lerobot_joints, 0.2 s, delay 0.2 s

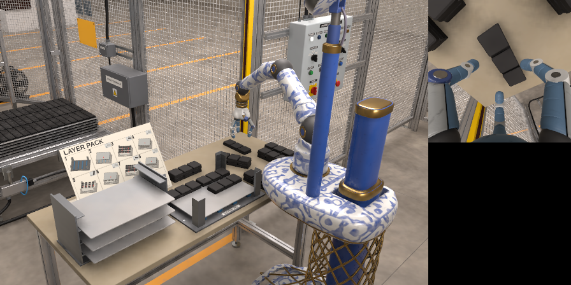R joints 25 55 13 71 -12 55 -38, 610 -175 867, 0 1 -100, 89 46 0, 78, tips 0 -47 146, 41 24 147, -41 23 147. Torso joints 554. Base. Camera -773 1329 1773, 66 -62 -43, -68 -73 1
{"j1.pos": 25.2, "j2.pos": 55.3, "j3.pos": 12.9, "j4.pos": 71.4, "j5.pos": -12.2, "j6.pos": 55.1, "j7.pos": -38.3, "grip.pos": 55, "thumb_x.pos": 0.0, "thumb_y.pos": -47.0, "thumb_z.pos": 146.3, "index_x.pos": 41.1, "index_y.pos": 23.5, "index_z.pos": 146.5, "middle_x.pos": -40.5, "middle_y.pos": 23.2, "middle_z.pos": 146.7, "t1.pos": 554.1, "forward.pos": 0.0, "left.pos": 0.0, "turn_left.pos": 0.0}

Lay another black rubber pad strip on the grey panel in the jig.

{"j1.pos": 25.1, "j2.pos": 58.3, "j3.pos": 12.5, "j4.pos": 70.0, "j5.pos": -12.8, "j6.pos": 52.7, "j7.pos": -38.7, "grip.pos": 55, "thumb_x.pos": 0.0, "thumb_y.pos": -47.6, "thumb_z.pos": 146.7, "index_x.pos": 41.6, "index_y.pos": 24.2, "index_z.pos": 146.0, "middle_x.pos": -40.4, "middle_y.pos": 23.1, "middle_z.pos": 146.8, "t1.pos": 554.1, "forward.pos": 0.0, "left.pos": 0.0, "turn_left.pos": 0.0}
